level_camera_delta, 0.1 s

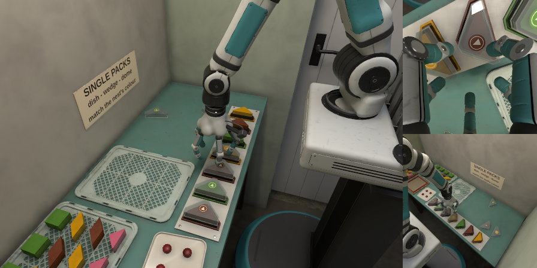R 40 586 651, 0 100 0, -99 0 10, 79, tips 0 -48 146, 46 -14 146, 28 38 147, -28 38 146, -45 -15 147. Base. Camera 662, 0 62 78, 100 0 0

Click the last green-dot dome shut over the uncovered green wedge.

R465501548500495500501t500500500i500500500m500500500r500500500l500500500 B500500500
